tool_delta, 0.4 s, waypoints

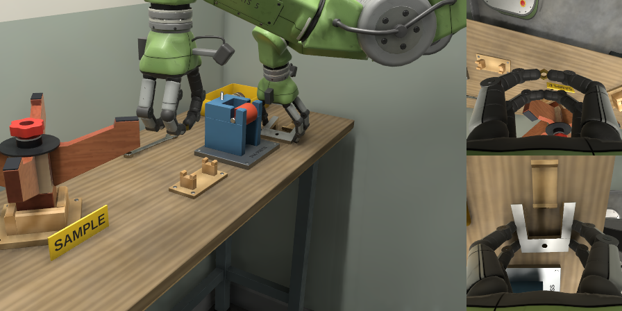R 128 427 1164, 14 96 24, 86 0 -51, 83, tips 19 -50 146, 18 49 146, -18 50 146, -18 -49 146. L -82 265 703, 0 100 0, -34 0 -94, 8, tips 18 11 130, 18 -13 130, -18 -6 130, -18 6 129. Base. Camera 447, 1 39 92, 100 -3 0

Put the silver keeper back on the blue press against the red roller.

R504500486500500500483t500540492i500442482m500442482r500558481 L500500500500500500492t500494496i500508496m500506497r500494497 B500500500
